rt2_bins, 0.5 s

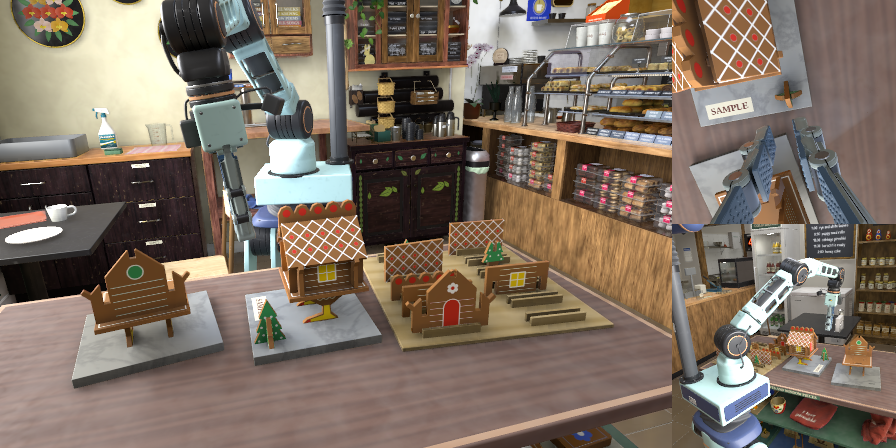R 646 -27 224, -5 11 -99, 95 31 -1, 21. Base. Camera 1284 114 427, -95 0 -31, 1 100 -4

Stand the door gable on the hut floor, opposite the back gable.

0 123 220 118 119 126 115 215 128 128 128
